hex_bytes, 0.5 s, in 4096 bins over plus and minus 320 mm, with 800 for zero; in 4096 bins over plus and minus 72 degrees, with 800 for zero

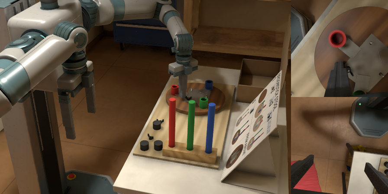R -196 614 937, 0 100 0, 30 -1 95, 128. L 154 882 1551, 1 100 0, 85 0 53, 0. Base. Camera 944, -1 50 87, 100 2 0

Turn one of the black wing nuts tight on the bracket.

7FE8038008008008000007BA8DF7E4800800800FFF800800800
